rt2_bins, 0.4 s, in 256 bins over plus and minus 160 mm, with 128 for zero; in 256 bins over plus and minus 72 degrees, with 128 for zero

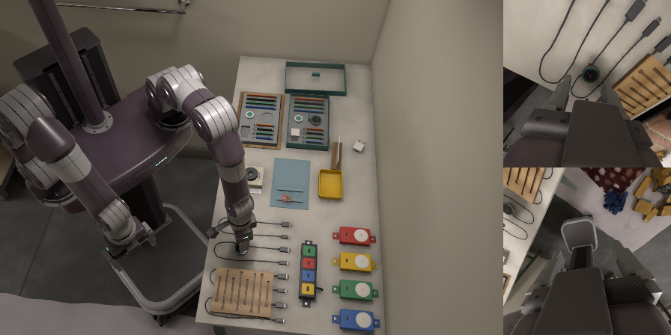R 319 -135 1054, 0 0 -100, 0 -100 0, 94. L 413 146 886, 0 -1 -100, 92 -39 0, 58. Base. Camera 853 -194 2146, -41 36 -84, 66 75 0

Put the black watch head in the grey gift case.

0 128 128 128 128 128 128 0 130 126 114 128 128 128 97 128 128 128
